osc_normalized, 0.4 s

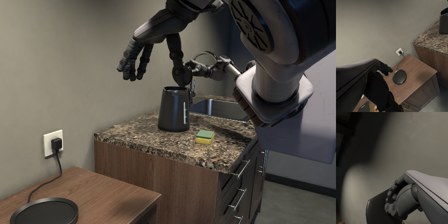R 611 -442 279, 1 98 -22, 87 10 49, 15, tips 15 30 124, 22 60 125, 5 59 125, -12 42 56, -28 39 51. L 251 286 334, 0 0 -100, -100 0 0, 96, tips 15 12 123, 26 -105 124, 5 -106 125, -16 -106 122, -40 -102 103. Base. Camera -102 775 408, 53 -81 -24, -83 -56 5

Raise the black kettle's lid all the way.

[0.000, 0.000, 0.000, 0.000, 0.000, 0.000, 0.60, -0.010, -0.107, 0.030, 0.006, 0.055, 0.015, 0.000, 0.055, 0.021, -0.001, -0.001, -0.005, 0.000, 0.000, 0.000, 0.000, 0.000, 0.000, 0.000, 0.000, 0.000, -1.00, 0.000, 0.000, 0.000, 0.000, 0.000, 0.000, 0.000, 0.000, 0.000, 0.000, 0.000, 0.000, 0.000, 0.000, 0.000, 0.000, 0.000, 0.000]
